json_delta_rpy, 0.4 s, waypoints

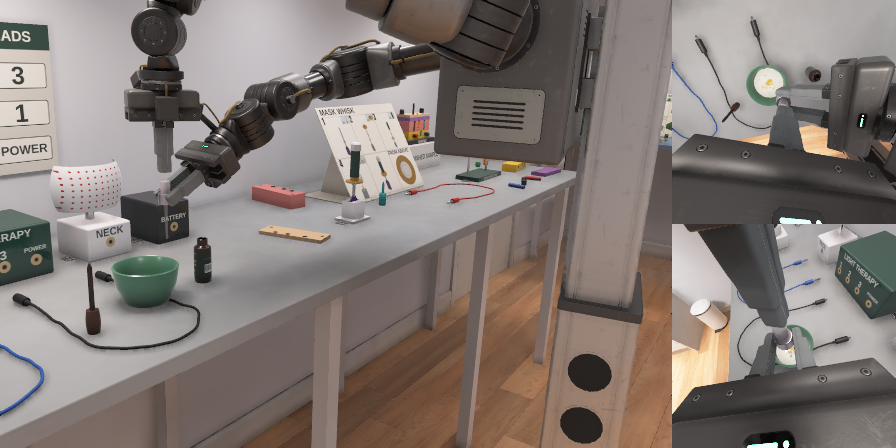R 563 239 172, 26 81 -52, 95 -30 0, 24. L 566 242 225, 0 0 -100, -63 -78 0, 0. Base. Camera -108 1044 403, 40 -88 -26, -91 -42 4

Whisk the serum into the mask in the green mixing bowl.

{"right": {"position": {"x": -12.5, "y": -67.8, "z": 0.3}, "rotation": {"roll": 0.2, "pitch": 0.1, "yaw": 0.2}, "grip": 0.00}, "left": {"position": {"x": -13.6, "y": -69.0, "z": -0.3}, "rotation": {"roll": 0.1, "pitch": 0.1, "yaw": 0.4}}}
